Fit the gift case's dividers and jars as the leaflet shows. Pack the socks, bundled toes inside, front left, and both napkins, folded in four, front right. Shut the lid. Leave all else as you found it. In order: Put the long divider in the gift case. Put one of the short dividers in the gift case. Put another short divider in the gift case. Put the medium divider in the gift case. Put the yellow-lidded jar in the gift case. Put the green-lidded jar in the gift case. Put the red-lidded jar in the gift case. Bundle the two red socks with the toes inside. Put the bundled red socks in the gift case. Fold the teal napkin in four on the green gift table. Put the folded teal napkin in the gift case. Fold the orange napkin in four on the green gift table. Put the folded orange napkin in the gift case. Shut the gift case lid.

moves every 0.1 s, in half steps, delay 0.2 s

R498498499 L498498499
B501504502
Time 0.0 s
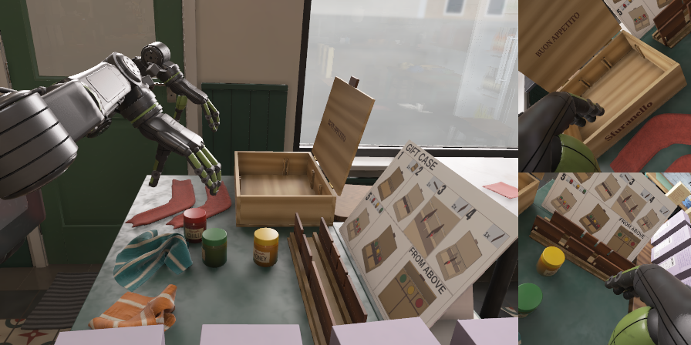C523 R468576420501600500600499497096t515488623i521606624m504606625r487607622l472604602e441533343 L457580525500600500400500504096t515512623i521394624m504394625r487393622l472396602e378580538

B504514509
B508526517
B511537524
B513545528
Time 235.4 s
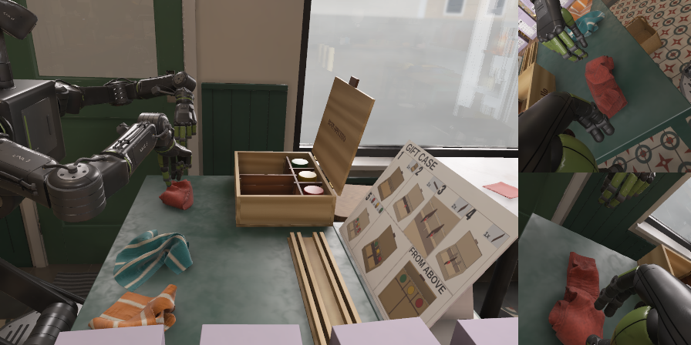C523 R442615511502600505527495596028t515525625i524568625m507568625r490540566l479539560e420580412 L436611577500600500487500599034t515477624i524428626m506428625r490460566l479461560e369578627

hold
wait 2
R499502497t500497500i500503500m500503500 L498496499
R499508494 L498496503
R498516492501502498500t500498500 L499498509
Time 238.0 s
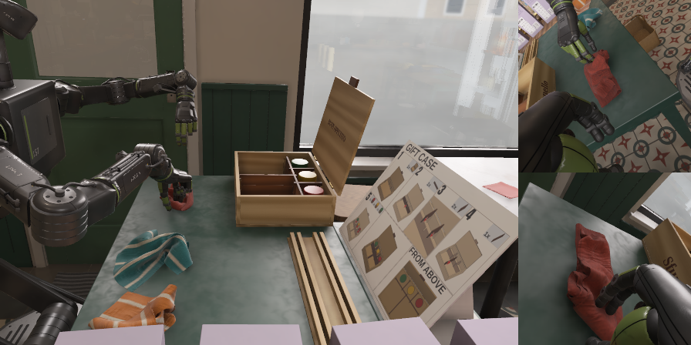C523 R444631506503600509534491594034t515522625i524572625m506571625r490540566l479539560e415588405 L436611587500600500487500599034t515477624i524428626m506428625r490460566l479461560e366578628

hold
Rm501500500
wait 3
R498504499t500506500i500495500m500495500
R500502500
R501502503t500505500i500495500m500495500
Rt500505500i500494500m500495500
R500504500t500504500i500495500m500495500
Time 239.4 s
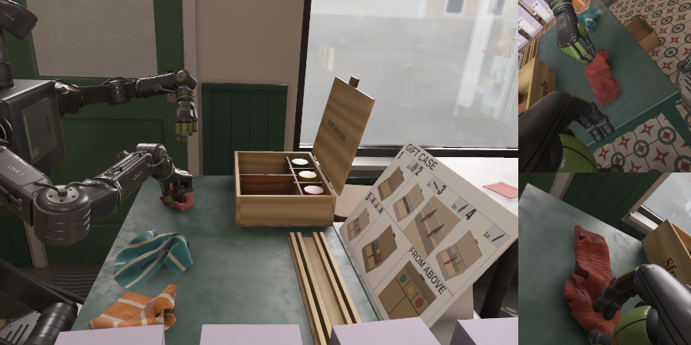C523 R444631507503600509534490594017t515532625i524564626m507563626r490540566l479539560e415589406 L436611587500600500487500599034t515477624i524428626m506428625r490460566l479461560e366578628

R499504502t500505499i500493499m500493499
R499504502t500506499i499492499m500493499
R498504499i499492499m500493499
R498502496t500505500m499494500
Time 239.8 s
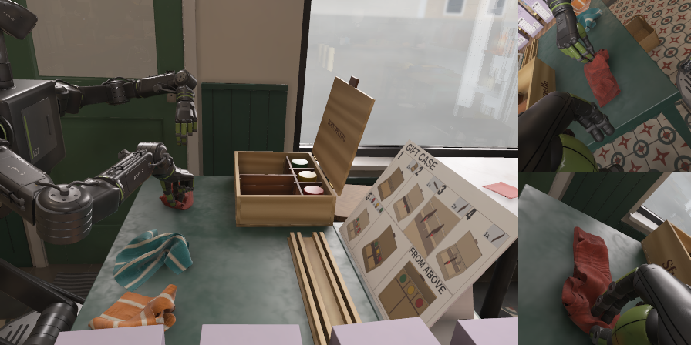C523 R445631508503600509534490594006t515536625i524558626m507556626r490540566l479539560e416589407 L436611587500600500487500599034t515477624i524428626m506428625r490460566l479461560e366578628

Rt500502499i499497499m499495499
Rt501514495i498492497m499492496r500500499l500500499
Rt503526490i497486495m499487493r500500497l500500497
Rt504533486i496483493m498484491
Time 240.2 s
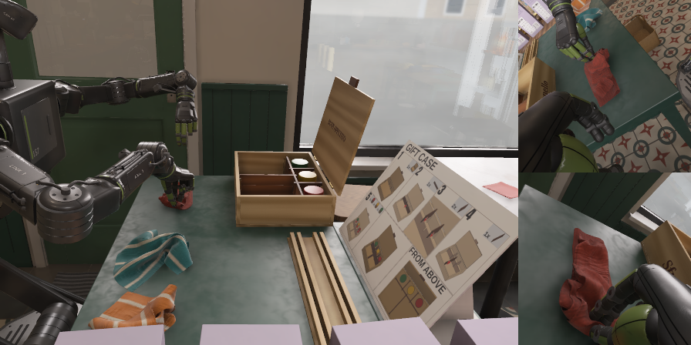C523 R445630508503600509534490594001t515536626i524553626m506552627r490540566l479539560e416589407 L436611587500600500487500599034t515477624i524428626m506428625r490460566l479461560e366578628

Rr500500497l501501497
Rr500500497
Rt503533485m497483490l501501498
Rr500500497l500500498
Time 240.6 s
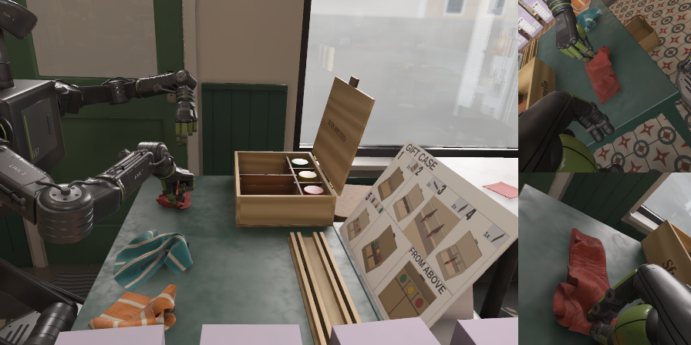C523 R445630508503600509534491594000t515538625i527548625m508551627r490540563l479539556e416589407 L436611587500600500487499599034t515477624i524428626m506428625r490460566l479461560e366578628

Rl500500498
Rr500501497l500500498
R498500499496498502500t504532485l500501498
R498494499493496503500
R497486501492494502500r499501499l500501499
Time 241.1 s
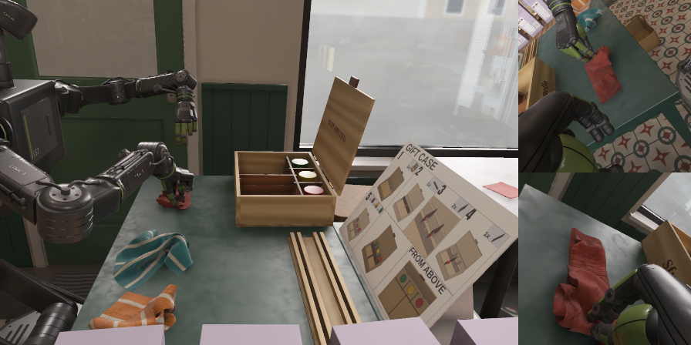C523 R445630508503600509534491594000t514539625i527548625m506551627r490541558l479540553e416588407 L436611587500600500487499599034t515477624i524428626m506428625r490460566l479461560e366578628

R498480503492492502500l500501499
R499472509491492503500r500501499
R497470512488490504500r500501499
R497470515489490502500r500501499
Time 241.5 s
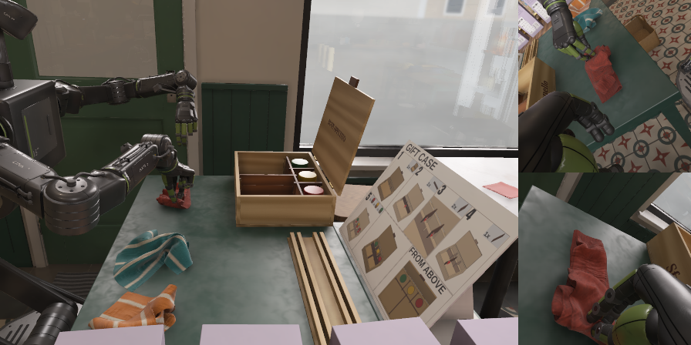C523 R445627509501600502529498596000t514539625i527548625m506551627r490542557l478542551e418586410 L436611587500600500487499599034t515477624i524428626m506428625r490460566l479461560e366578628

R498472518489490502500
R497474519488490504500
R496474524489490502500
R497478527487490501500
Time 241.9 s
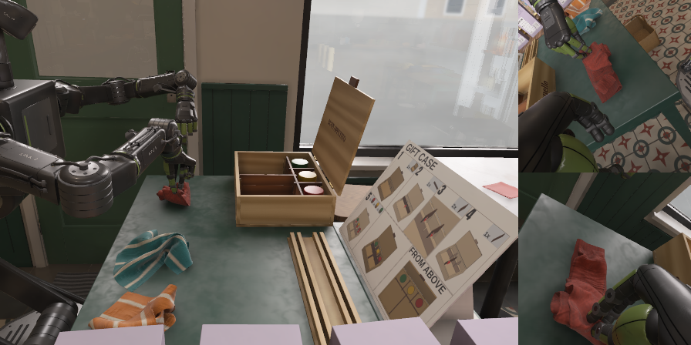C523 R444622512498600493522507597000t514539625i527548625m506551627r490543556l478542551e422581417 L436611587500600500487499599034t515477624i524428626m506428625r490460566l479461560e366578628

R496480528487490501500
R496484528489490502500
R495486530489490502500
R494488532488490500500
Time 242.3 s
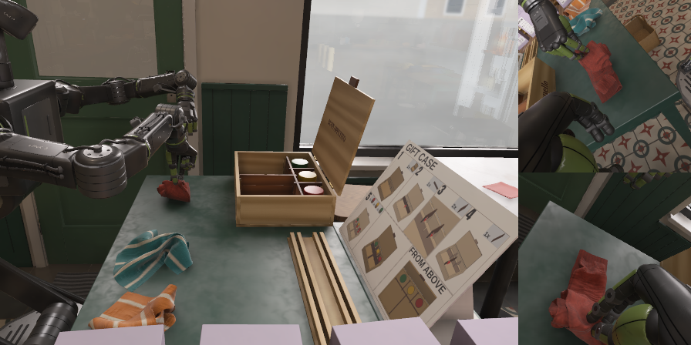C523 R444617518497599483514517598000t514539625i527548625m506551627r490543556l478542551e426576428 L436611587500600500487499599034t515477624i524428626m506428625r490460566l479461560e366578628

R495492533488490500500
R495494533487488501500
R495496533487490501500e502480556
R495500530488490500500
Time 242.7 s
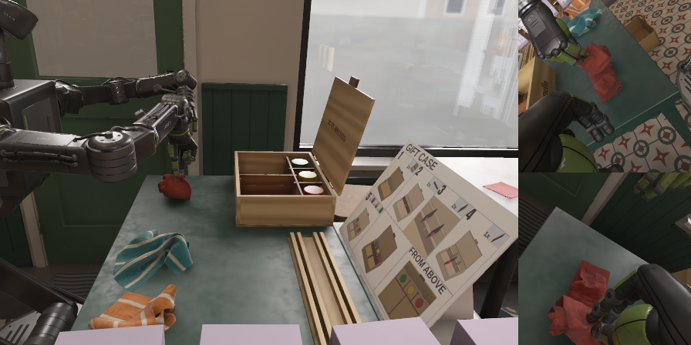C523 R443615525498596474506526596000t514539625i527548625m506551627r490543556l478542551e428572440 L436611587500600500487499599034t515477624i524428626m506428625r490460566l479461560e366578628

R495502530489490498500
R495506530488490500500
R496508528488490500500
R495512526488490500500
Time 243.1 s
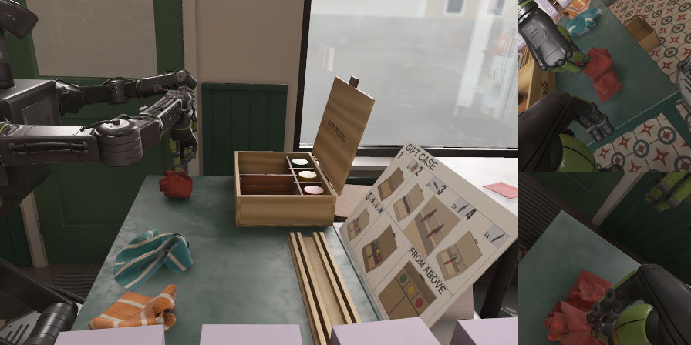C523 R442616532501594465498535594000t514539625i527548625m506551627r490543556l478542551e427569452 L436611587500600501487499599034t515477624i524428626m506428625r490460566l479461560e366578628

R495514523488490497500
R496514521488490497500
R495516518489490498500
R496518514489488498500
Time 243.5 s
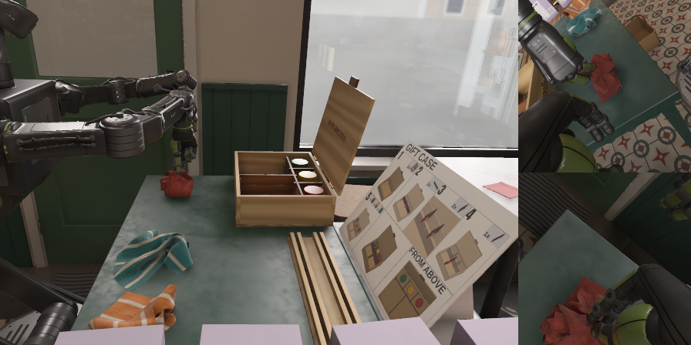C523 R442619538504590456492544589000t514539625i527548625m506551627r490543556l478542551e425569463 L436611587500600500487499599034t515477624i524428626m506428625r490460566l479461560e366578628

R495520511488488497500
R495518508488490500500
R495514504491492499500
R497510501494494498500
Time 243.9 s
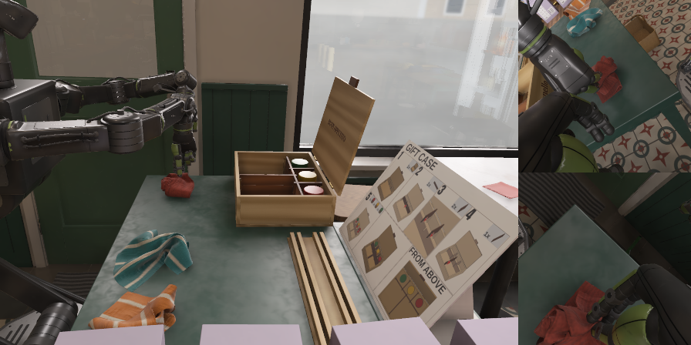C523 R442623541509585448485552584000t514539625i527548625m506551627r490543556l478542551e422570473 L436611587500600500487499599034t515477624i524428626m506428625r490460566l479461560e366578628

R499506497497496498500
R499502497498498499500
hold
hold
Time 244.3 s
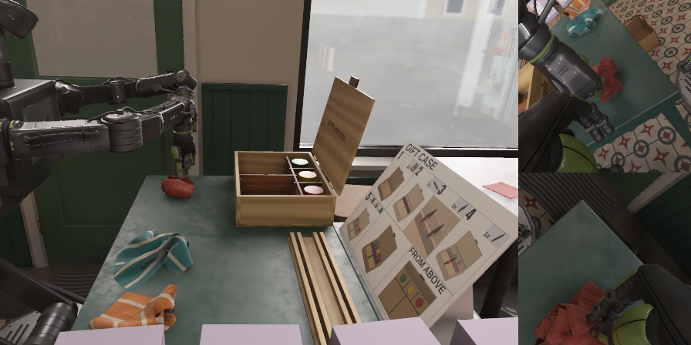C523 R442626541512583445482556581000t514539625i527548625m506551627r490543556l478542551e421571477 L436611587500600500487499599034t515477624i524428626m506428625r490460566l479461560e366578628

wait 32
R497498501t504529487i493489495m499485491
R498498503t502514494i496499499m500497496r500498502l501499503
R498496503t502494499i499513501m501512499r500498506l501497505
R498496503t502485500i500519500m501517499l501498507
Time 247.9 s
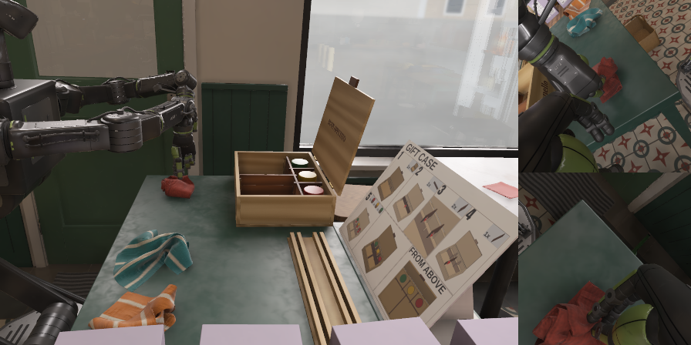C523 R442626542512583445482556581000t514539625i526549625m506551627r490543556l478542551e420571477 L436611587500600500487500599034t515477624i524428626m506428625r490460566l479461560e366578628

R498494503t501482500i500518499m500517499
R498494503t500489500i499510499m500508500r500500502l500500503
R497492505t500497500i500503500r500500502l500500502
R497490505r500500502
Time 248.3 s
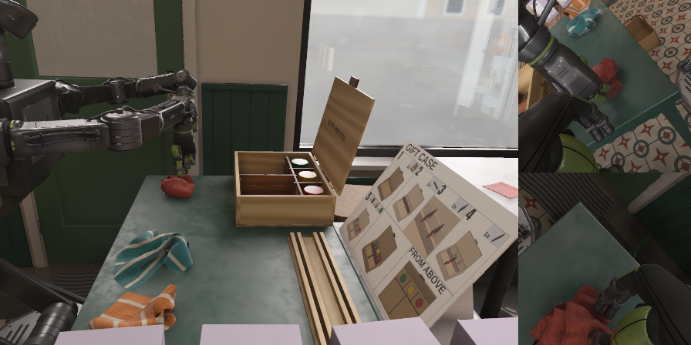C523 R441625543512583445482556581025t515527624i524567625m506568625r490541562l479539558e420571479 L436611587500600500487500599034t515477624i524428626m506428625r490460566l479461560e366578628

R498488503503502499500r500500502
R499482502506502502500r500500502
R500472500511504502500
R498464499515506503500
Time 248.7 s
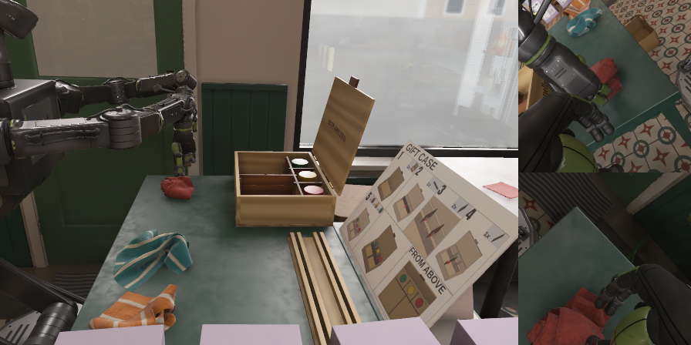C523 R441624545512583445483556581031t515524624i524570625m506570625r490540564l479539560e419570480 L436611587500600500487500599034t515477624i524428626m506428625r490460566l479461560e366578628

R498464496518508502500e514484471
R499466490519508503500e517486463
R501470484519508503500e517486452
R500472481519510503500e516482446
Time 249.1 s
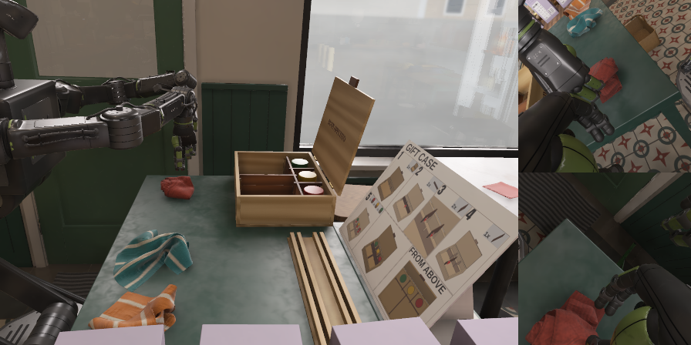C523 R441617545508588454485547587031t515524624i524570625m506570625r490540566l479539560e422567475 L436611587500600500487500599034t515477624i524428626m506428625r490460566l479461560e366578628

R499478476518512502500e514490445
R499482473516512501500e512498446
R499482466514514500500
R497484457514516500500
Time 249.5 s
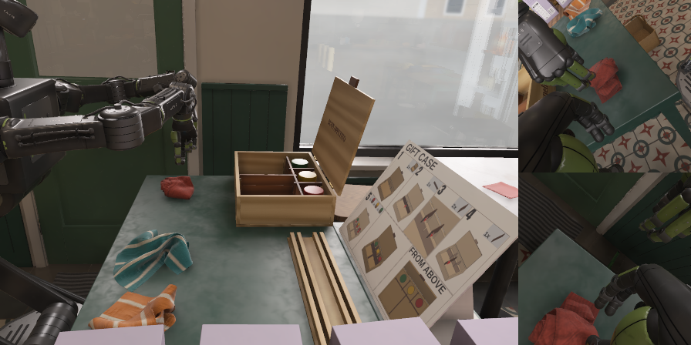C523 R442612542504594467491533594031t515524624i524570625m506570625r490540566l479539560e425564462 L436611587500600500487499599034t515477624i524428626m506428625r490460566l479461560e366577628

R497488450513518499500
R494492446510518499500
R493492445510518499500
R493494445510520499500
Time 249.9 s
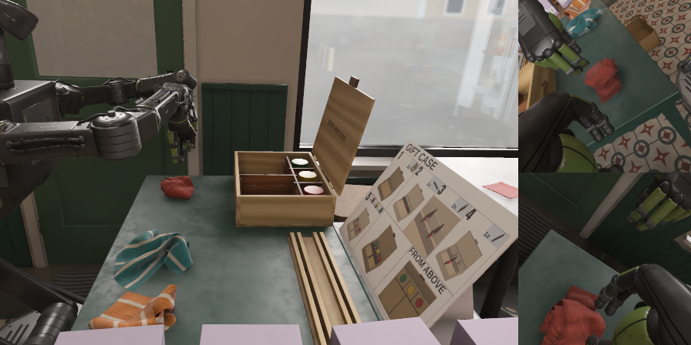C523 R441609534501597477503523597031t515524624i524570625m506570625r490540566l479539560e427564447 L436611587500600500487500599034t515477624i524428626m506428625r490460566l479461560e366578628

R494494446508520498500e493516434
R494492446508518498500e489510436
R494492446511518498500e486508434
R496494445511518498500e482506433
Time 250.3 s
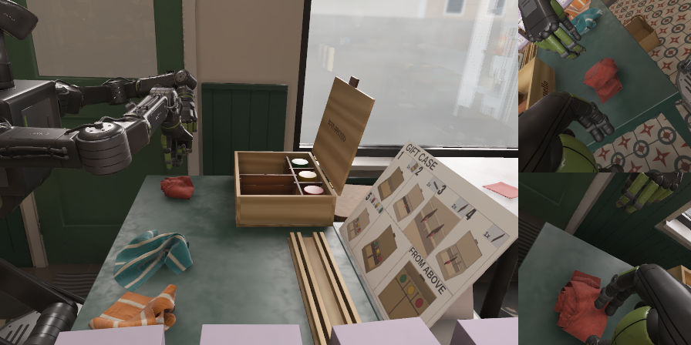C523 R440608522499599484517515597031t515524624i524570625m506570625r490540566l479539560e427566431 L436611587500600500487500599034t515477624i524428626m506428625r490460566l479461560e366578628

R494490446508518498500e479500436
R493496445507520500500
R497490450508518498500
R495494456508514498500
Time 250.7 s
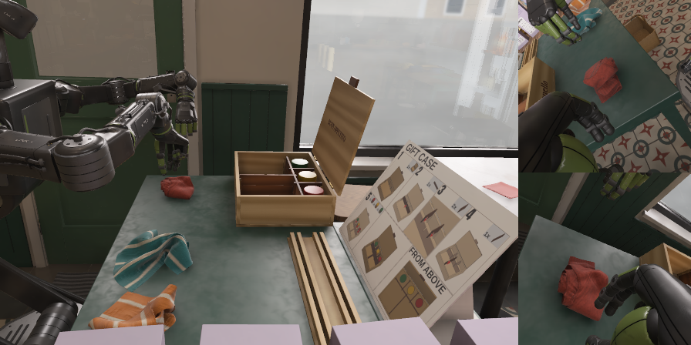C523 R439607511499600492531508595031t515524624i524570625m506570625r490540566l479539560e423568416 L436611587499600500487499599034t515477624i524428626m506428625r490460566l479461560e366578628

R495494468507510500500
R497496479503508499500
R498498489
hold
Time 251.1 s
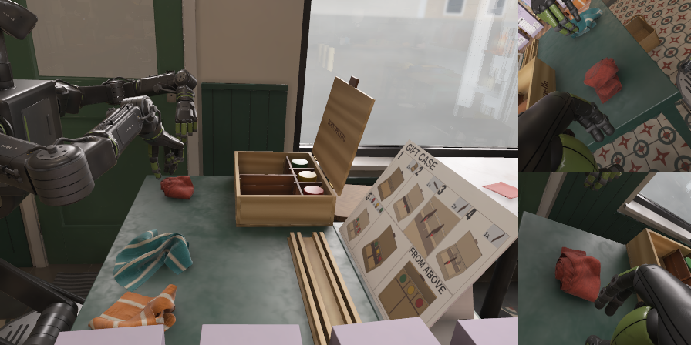C523 R439606502499600499542501591031t515524624i524570625m506570625r490540566l479539560e417569405 L436611587500600500487500599034t515477624i524428626m506428625r490460566l479461560e366578628

hold
hold
R499498494502502501500 L498496492t500511500i500489500m500489500
R500498493 L498498484t500523500i500478500m500477500
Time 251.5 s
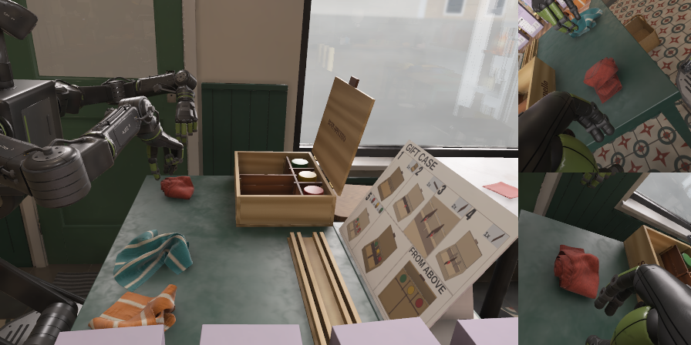C523 R439606501500600499543501590031t515524624i524570625m506570625r490540566l479539560e417569404 L436611587500600500487500599034t515477624i524428626m506428625r490460566l479461560e366578628

R499498487500504500500 L500498474500502500500t501529500i500472500m500468500
R498496484500508500500 L502498463500504500500t500524498i500480499
R498496482501510498500 L504496457i500489498
R498496482501510498500 L503496454500502500500m500497499
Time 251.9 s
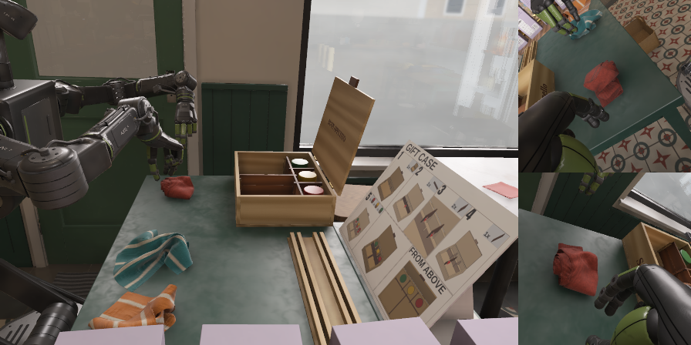C523 R439606499499600499546501589031t515524624i524570625m506570625r490540566l479539560e416569403 L436611583499600500488500599089t515504625i524401626m506400626r490460566l479461560e367578628

R499496480500510500500 L502498453500504500500i500497499
R499496480500510500500 L502498453500504500500
R499496480500510500500 L502498453500504500500e524496489
R499496480500510500500 L503498454500504500500
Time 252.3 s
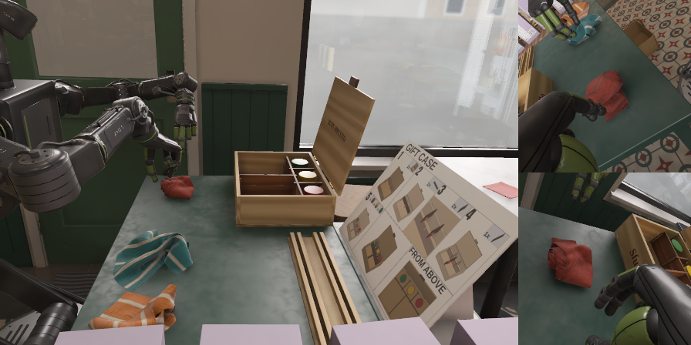C523 R439605495499600500553500585031t515524624i524570625m506570625r490540566l479539560e414569400 L437611573499600500491500600096t515512623i524395625m506394625r490460566l479461560e372579626

R499496480500510500500 L503496452
R499496480500510500500 L503498452500504500500
R499496480500510500500 L503498454
R498496482498510499500 L503498454500504500500
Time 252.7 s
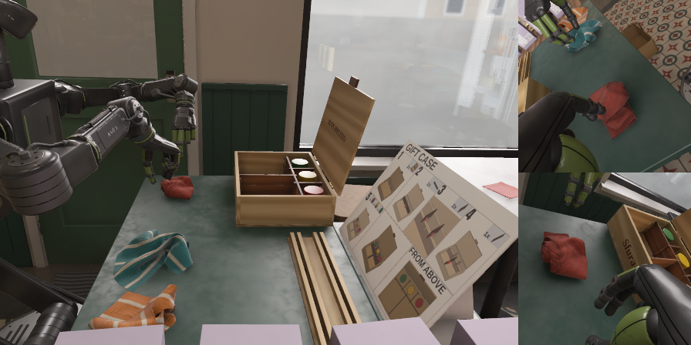C523 R439605491499600500559500581031t515524624i524570625m506570625r490540566l479539560e412568397 L438611563499600501493499600096t515512623i524394624m506394625r490460566l479461560e377579623

R498496482498510499500 L503498454
R499496480500510500500 L501502455498504499500
R500496481500510500500 L502506456499504497500
R499496483500510500500 L502508456501504498500
